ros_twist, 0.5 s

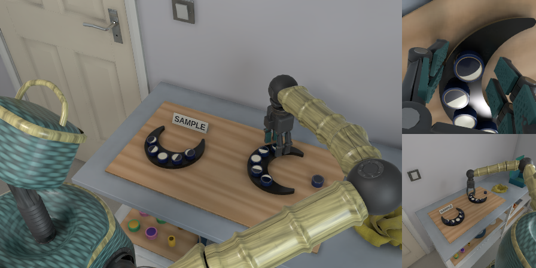R 776 -260 49, 0 0 -100, -65 -76 0, 60. Camera -242 -537 1090, 63 35 -69, 45 -89 -4

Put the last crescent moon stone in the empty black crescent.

twist: {linear: {x: -0.041, y: -0.025, z: 0.190}, angular: {x: 0.01, y: 0.00, z: 0.00}}
gripper: {position: 0.112}
